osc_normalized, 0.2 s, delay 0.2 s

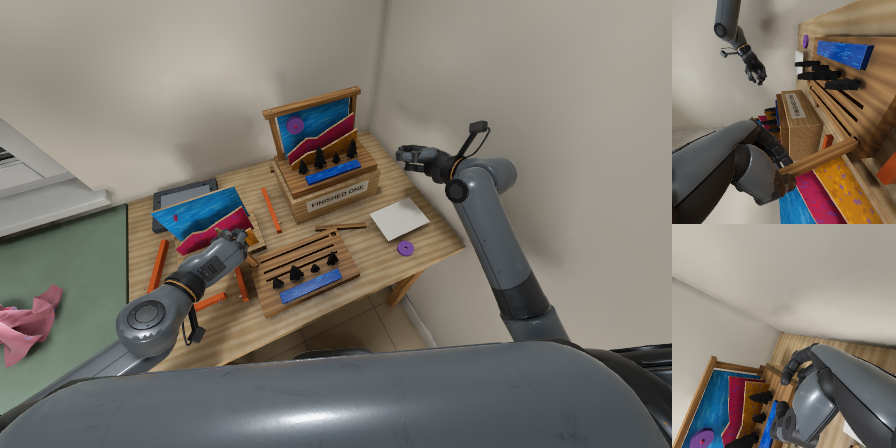R 583 -191 218, 42 90 -15, 71 -43 -56, 11, tips 18 27 107, 26 66 109, 6 44 75, -13 40 67. L 401 218 144, 80 25 -54, -40 90 -19, 8, tips 17 -36 123, 25 -60 124, 6 -60 124, -14 -43 56. Base. Head -4 57. Camera 119 -5 638, 54 -4 -84, -8 -100 0

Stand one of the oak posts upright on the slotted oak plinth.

[0.000, 0.000, 0.000, 0.000, 0.000, 0.000, 0.76, 0.000, 0.000, 0.000, 0.000, 0.000, 0.000, 0.000, 0.000, 0.000, 0.000, 0.000, 0.000, -0.013, -0.032, 0.004, 0.072, -0.035, 0.001, 1.00, 0.000, 0.000, 0.000, 0.000, 0.000, 0.000, 0.000, 0.000, 0.000, 0.000, 0.000, 0.000, 0.000, 0.000, 0.000, 0.000, 0.000]
